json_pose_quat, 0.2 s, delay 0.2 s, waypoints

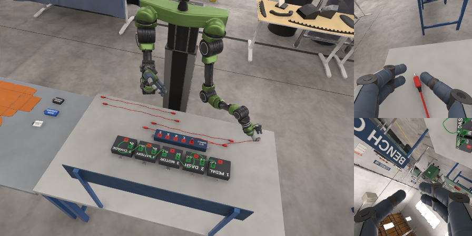R 569 17 448, 68 71 -17, -60 41 -69, 23, tips 0 -21 146, 12 19 147, -12 20 146. L 402 677 73, -20 77 -60, 95 1 -30, 23, tips 0 21 145, 12 -19 147, -12 -20 147. Base. Camera 1325 208 1203, -63 -8 -78, -22 97 8
{"right": {"position": [0.569, 0.017, 0.448], "rotation": [0.643, -0.545, 0.538, 0.010], "gripper": 0.023, "thumb": [0.000, -0.021, 0.146], "index": [0.012, 0.019, 0.147], "middle": [-0.012, 0.020, 0.146]}, "left": {"position": [0.402, 0.677, 0.073], "rotation": [0.400, -0.673, -0.589, -0.201], "gripper": 0.023, "thumb": [0.000, 0.021, 0.145], "index": [0.012, -0.019, 0.147], "middle": [-0.012, -0.020, 0.147]}, "base": [0.000, 0.000, 0.000]}

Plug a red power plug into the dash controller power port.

{"right": {"position": [0.568, 0.018, 0.447], "rotation": [0.642, -0.546, 0.539, 0.011], "gripper": 0.024, "thumb": [0.000, -0.022, 0.146], "index": [0.012, 0.020, 0.147], "middle": [-0.012, 0.020, 0.147]}, "left": {"position": [0.403, 0.679, 0.049], "rotation": [0.401, -0.669, -0.593, -0.198], "thumb": [0.000, 0.021, 0.146], "index": [0.012, -0.020, 0.147], "middle": [-0.012, -0.019, 0.147]}}
